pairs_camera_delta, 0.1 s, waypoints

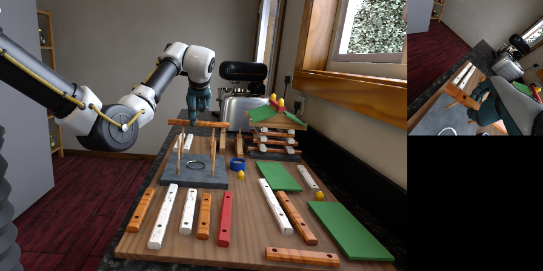R -35 -48 879, -5 95 32, -2 -32 95, 19, tips 15 29 124, 23 63 125, 6 62 125, -10 43 56, -20 39 54. Base. Camera 366, 6 -96 -28

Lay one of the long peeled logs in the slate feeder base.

position x=-1 y=+10 z=+2 rotation rx=-0.2 ry=+0.0 rz=+0.1 grip=-14 thumb thumb_x=+2 thumb_y=+22 thumb_z=-8 index index_x=-1 index_y=-11 index_z=-4 middle middle_x=+0 middle_y=-11 middle_z=-4 ring ring_x=+1 ring_y=-1 ring_z=+0 little little_x=+1 little_y=+0 little_z=+0 | base forward=+0 left=+0 turn_left=+0.0
